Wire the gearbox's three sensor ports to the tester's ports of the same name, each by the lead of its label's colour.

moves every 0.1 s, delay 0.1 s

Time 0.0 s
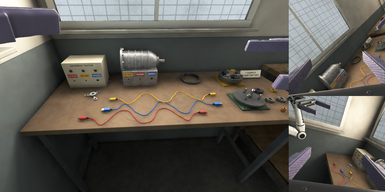C536 R558521316402507521520486597128e617583266 L463494305559507580571542444128e399559266 E482537

hold
B500500498
B500500491
B500500482
B500500473
R501500500 B500500465
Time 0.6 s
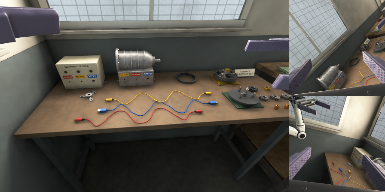C536 R558521316402507521520486597128e617583266 L463494305559507580571542444128e399559266 E482537

L501500500 B500500458
B500500451
B500500444
R501500499 B500500437
B500500432
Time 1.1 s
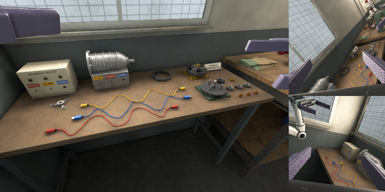C536 R558521316402507521520486597128e616583269 L463494305559507580571542444128e398559263 E482537

B500500428
B500500425
B500500423
L501500500 B500500421
B500500420
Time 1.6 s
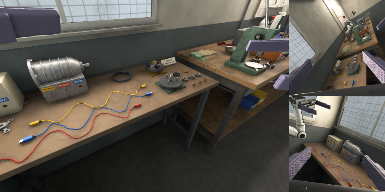C536 R558521316402507521520486597128e617583266 L463494306559507580571542444128e399559266 E482537

B500500420
B500500422
B500500425
L499500500 B500500428
B500500432
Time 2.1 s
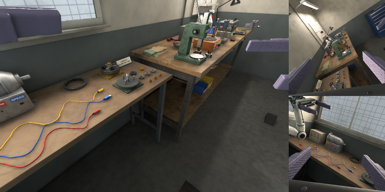C536 R558521316402507521520486597128e616583269 L463494306559507580571542444128e398559264 E482537

B500500437
B500500443
B500500449
R499500500 B500500456
B500500464
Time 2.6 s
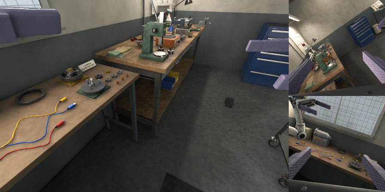C536 R558521316402507521520486597128e617583266 L463494306559507580571542444128e399559266 E482537

B500500473
R499500501 B500500481
L499500499 B500500490
B503500497
L499500500 B512500500
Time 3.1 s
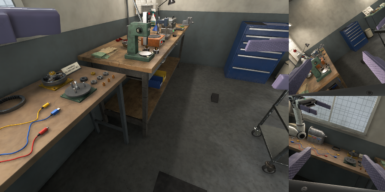C536 R558521316402507521520486597128e617583267 L463494305559507580571542444128e399559267 E482537

B525500500
B538500500
B548500499
B555500499
B560500499
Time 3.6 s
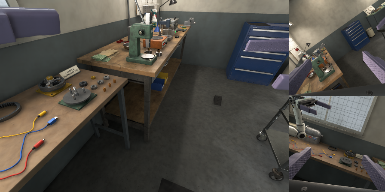C536 R558521316402507521520486597128e617583266 L463494305559507580571542444128e399559266 E482537

B560500499
B557500499
B550500499
B541500499
B529500500
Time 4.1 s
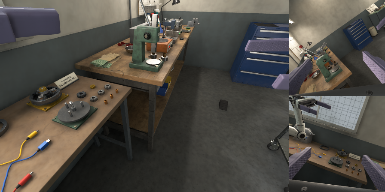C537 R558521316402507521520486597128e618582264 L463494306559507580571542443128e400559264 E482537

B516500500
B504500502
B499500509
B499500521
R498500501 B500500533
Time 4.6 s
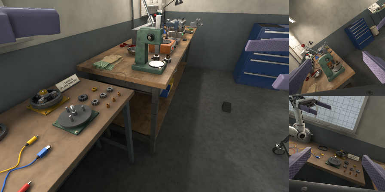C536 R558521316402507521520486597128e618582265 L463494305559507580571542444128e400559268 E482537

L498500501 B500500544
L499500499 B500500553
L499500499 B501500561
B501500567
B500500572
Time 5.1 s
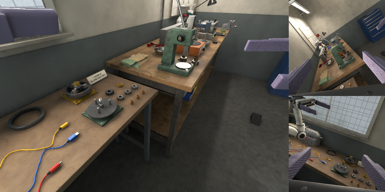C536 R557521316402507521520486597128e619582263 L462494305559507580571542444128e400559269 E482537

R499500500 B500500575
B500500575
R500500500500500500500 B500500574
B500500572
B500500568
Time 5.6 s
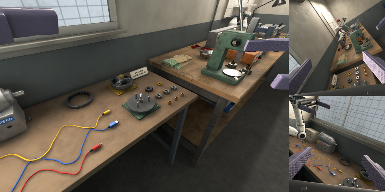C536 R557521316402507520519486597128e617582266 L462494305559507580571542444128e399559266 E482537

B500500561
B500500553
B500500543
R501500500 B500500533
L501500500 B500500522
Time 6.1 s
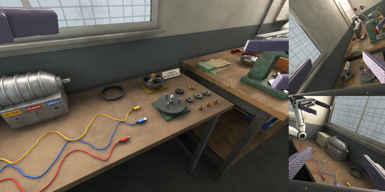C536 R557521316402507521519486597128e618582266 L462494305559507580571542444128e399559266 E482537

B500500511
R501501500
L501500500
R501500500
hold
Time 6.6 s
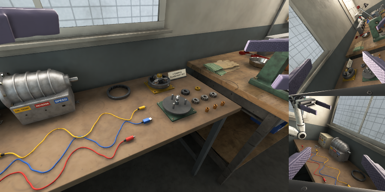C536 R558521316402507521520486597128e617582266 L463494305559507580571542444128e399559266 E482537

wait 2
E512502
E538506
E571511
E597514
E608516
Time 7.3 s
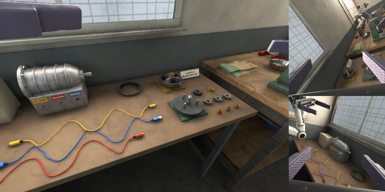C539 R577520300411507544543486589128e622582237 L482493313577507563555542428128e411558291 E496539

E599515
E572511
hold
hold
hold
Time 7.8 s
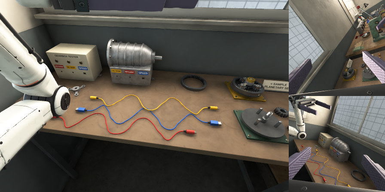C542 R596519268432507573572486568128e616581194 L512492314595507531526542413128e438557319 E517542

hold
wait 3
L501500500
L504502500499501501500
L511504499498503502500
L519507499498506504500e503496500
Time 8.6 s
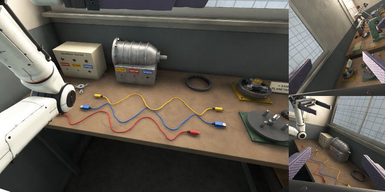C542 R596519267433507574573486567128e616581192 L516493314596509528522541411128e440557320 E518542

L527510499497508506500e503495501
L533515499495509507500e505495501
L539520499493510508500e508496501
L543525499492511509500e509495501
L547531500491511510500e507494502
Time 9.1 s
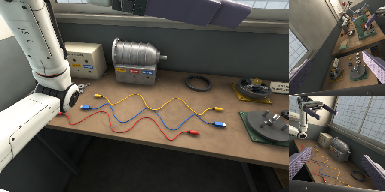C542 R596520267433507574573486567128e616581192 L533501314597523511503534406128e443555321 E518542

L549539502490510511500e507492502
L550546504490508512500e510493501
L548552507490506512500e512495500
L545559511490504512500e509493501
L540565516491501512500e507493501
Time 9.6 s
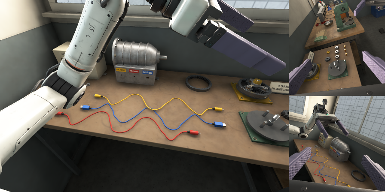C542 R596520267433507574573486567128e616581192 L560526316589544490482514403128e448551321 E518542

L534568521492498511500e509495500
L526570525493496511500e508495500
L518570530495494511500e508495500
L511566533498493510500e507494500
L504561535500493509500e506494500
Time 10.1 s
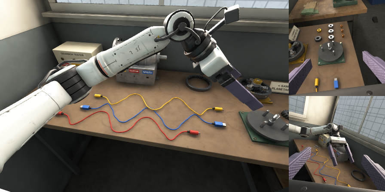C542 R596519267433507574573486567128e616581192 L575564329578561487486497401128e453547321 E518542

L498554536501492508500e504495500
L494546534501492507500e503496500
L492537530502494506500e503496500
L492527525503495505500e503497500
L494518519502496503500e502497500
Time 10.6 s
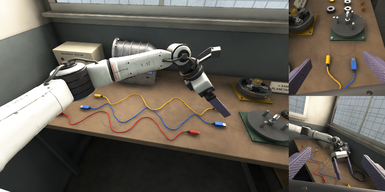C542 R596519267433507574573486567128e616581192 L572591348570572499500499400128e456545321 E518542

L496511511501497502500
L498504505
hold
L500500500
hold
L501500499500500500460
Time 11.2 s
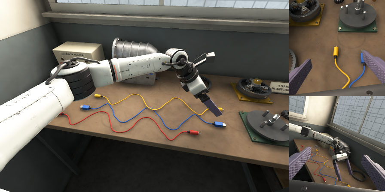C542 R596520267433507574573486567128e616581192 L571594352568573501502500400128e456545321 E518542

L504500500500501500460
L507501501500503500460
L511504502500505500500
L515507502500506500460
L517511502501508500460
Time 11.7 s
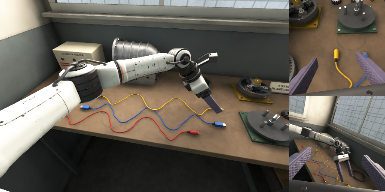C542 R596520267433507574573486567128e616581192 L576596352568573496495499400088e464546319 E518542

L517515502501509500460
L514518501500507500460
L511519500500504500480
L506514500
L503509500
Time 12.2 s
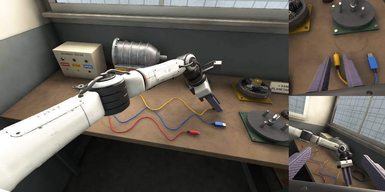C542 R596520267433507574573486567128e616581192 L583605352567573489484500401030e480549311 E518542

L501505501
hold
hold
L500500500500500500470
hold
hold
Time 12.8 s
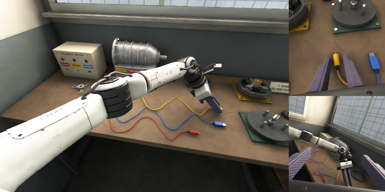C542 R596520267433507574573486567128e616581192 L583606352567573489484500401020e481549310 E518542

hold
hold
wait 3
L496491501500498500500
L489482503500496500500
L478480505500494500500
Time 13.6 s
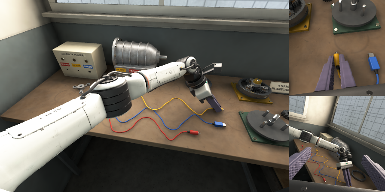C542 R596520267433507574573486567128e616581192 L581602353567573492488500401013e475549314 E518542

L469482505500491500500
L461485506500488500500
L454487506499486500500
L450488507499484500500
L448491507499482500500
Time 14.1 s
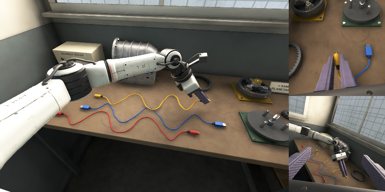C542 R596520267433507574573486567128e616581192 L561594357568573507509501400013e443544323 E518542

L449494507499482500500
L450495508499482500500
L452496509499481500500
L453498509499481501500
L453498510500481501500
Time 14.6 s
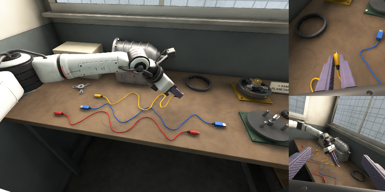C542 R596520267433507574573486567128e616581192 L531591362560573532547500412013e418539320 E518542

L453498511500481500500e471496489
L453499511499481500500e472496488
L453500511499481500500e475496488
L453501512500480501500
L452501514500480501500
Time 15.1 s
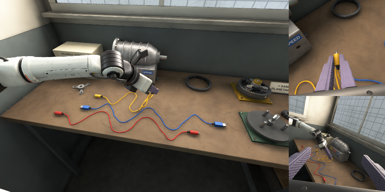C542 R596519267433507574573486567128e616580192 L504590368545573552576500435013e402537313 E518542

L451502515500481500500
L449503516500481500500
L449504519500481500500
L449505523500482501500e486498489
L455506526500484501500e493497494
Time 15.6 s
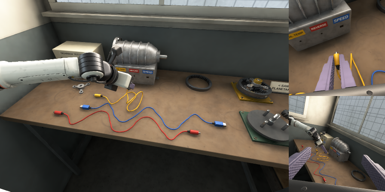C542 R596519267433507574573486567128e616580192 L479591377526573563593499463013e391538305 E518542

L465506528500486500500
L478505527500490500500
L491503523500495500500
L499501515500498500500
L501500506
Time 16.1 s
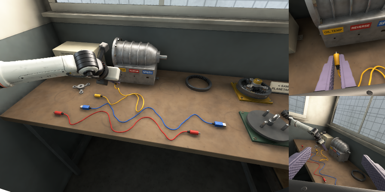C542 R596519267433507574573486567128e616581192 L465594391513573567598500481013e393539307 E518542

L501500501
hold
hold
hold
L502500509
L505500517
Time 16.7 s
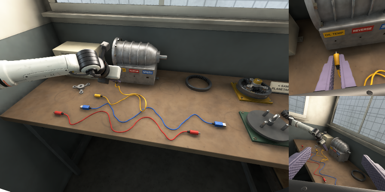C542 R596519267433507574573486567128e616581192 L466594393513573567598500481013e394539308 E518542

L505501517
L504500513
L502500509
L501500507
L501500507
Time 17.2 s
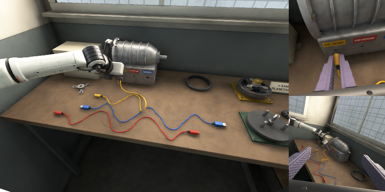C542 R596519267433507574573486567128e616581192 L468594400513573567598500481013e398539311 E518542

L501499507
L502499509
L502499512
L502500512
L502500510
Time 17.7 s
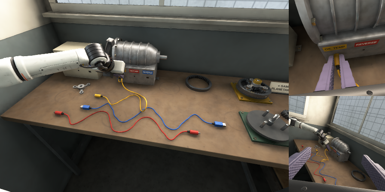C542 R596519268433507574573486567128e616581193 L468594403513574566598500482013e401540312 E518542

L502500509502500500500
hold
L501500506
L500500503
L500500501
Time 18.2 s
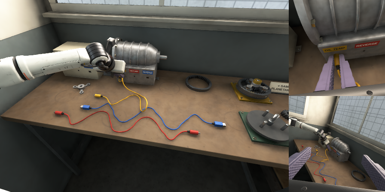C542 R596519267433507574573486567128e616581192 L468594402512574566598500482013e401540312 E518542

L500500499
hold
L500500499
hold
hold
L500500499500500500517
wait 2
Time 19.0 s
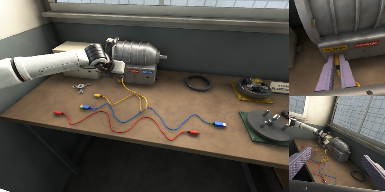C542 R596519267433507574573486567128e616581192 L468594402513573567598500482013e400540311 E518542

hold
hold
hold
hold
hold
L502495493
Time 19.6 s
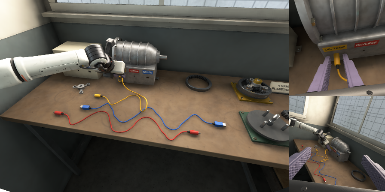C542 R596519267433507574573486567128e616581192 L468594402513573567598500482030e400540311 E518542

L505489485500502500500
L513486477500506500500e493491496
L523487471499509500500
L532490467499512500500
L537493466500514501500
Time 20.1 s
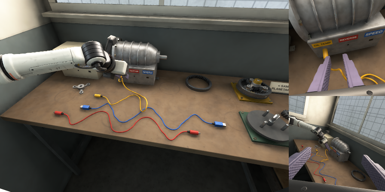C542 R596519267433507574573486567128e616581192 L478588388521573565595500469030e397537310 E518542

L540494466500516500500
L542495467499517500500e507496505
L543498468499517500500e511496507
L543499469500518500500e511498507
L542500470500518500500
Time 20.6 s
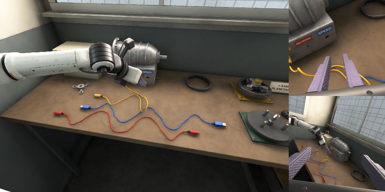C542 R596519267433507574573486567128e616581192 L503586369542573553578501438030e402536313 E518542

L542500471500518500500
L542501471499518500500
L542502472499518500500
L543502472500518499500e523499510
L543503472500518500500
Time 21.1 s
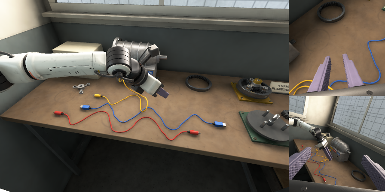C542 R596519267433507574573486567128e616580192 L525586354556574538555500417030e413536318 E518542

L544503473500518500500
L545504473500517499500
L545507474499516500500
L544508475499515500500
L541509478500513500500e534504504
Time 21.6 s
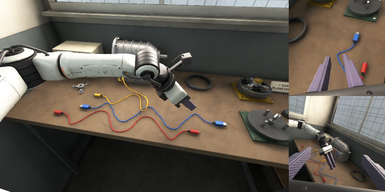C542 R596518267433507574573486567128e617580192 L550589339565574517526500403030e431538323 E518542

L536509482500511499500e531504502
L526510489500508499500
L517509495500505500500
L508505498
hold
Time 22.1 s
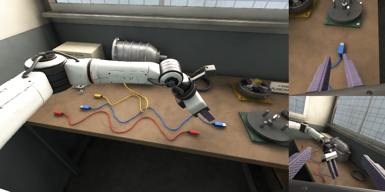C542 R596520267433507574573486567128e616581192 L563595334566574509513500401030e443541323 E518542

hold
hold
L507503499500505500500
L515507498500511500500
L519511497500515500500
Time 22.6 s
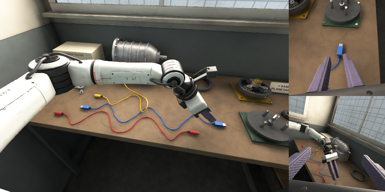C542 R596520267433507574573486567128e616581192 L566596333567574503505500400030e446543323 E518542

L519513497500516500500
L516515498500514499500
L513516498501510499500
L509514498
L506511499
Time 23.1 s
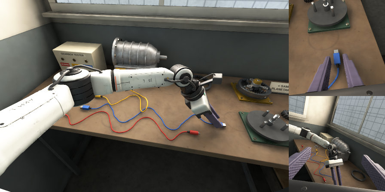C542 R596520267433507574573486567128e616581192 L574604332567574489484500401030e456550320 E518542

L503506501500500500500
L501502500
hold
L500500500500500500470
hold
hold
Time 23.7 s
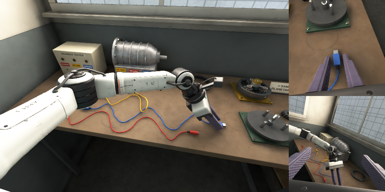C542 R596520267433507574573486567128e616581192 L575606332567574489483500401030e457551320 E518542

hold
hold
hold
L497491502500498500500
L492482504500495500500
L481477508500491500500
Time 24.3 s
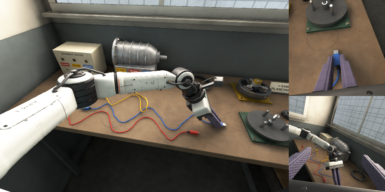C542 R596520267433507574573486567128e616581192 L573602333567574491487500401016e455549321 E518542

L471478512500486500500
L467482515500483500500
L466487516500483500500
L466491516499482500500
L467493516499482501500
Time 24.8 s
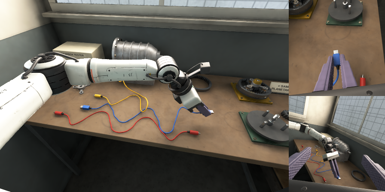C542 R596520267433507574573486567128e616581192 L555593341567573512518500402016e436540323 E518542

L468495516500482501500
L469496516500482500500
L469498516499481500500e481494497
L470498516499481500500
L471498516500482500500
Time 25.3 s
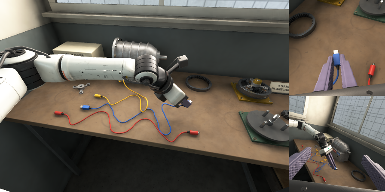C542 R596519267433507574573486567128e616581192 L538590350558574534551500414016e424536321 E518542

L471499517500482500500
L470501518500482501500
L471501518500482501500
L471501519500481500500
L471501519500481500500e493500498
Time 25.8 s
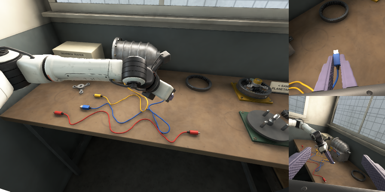C542 R596519267433507574573486567128e616581192 L522590359543574552577500437016e418538320 E518542

L470502521500482500500e494498498
L470503523500482501500e496498499
L471505526500482501500
L472505529500482500500
L478506531500484500500
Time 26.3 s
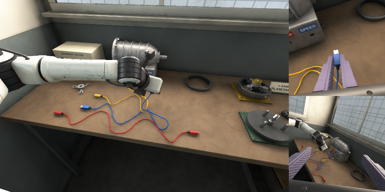C542 R596519267433507574573486567128e616581192 L505592373523574563594499467016e416538319 E518542

L485506531501486501500
L494504526501491501500
L499502519500496500500
L500500510
hold
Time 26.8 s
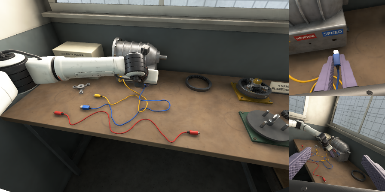C542 R596519267433507574573486567128e616581192 L501594385512574566598500481016e421539321 E518542

hold
L501500500
L501500501
L502500506500499500500
L503500512
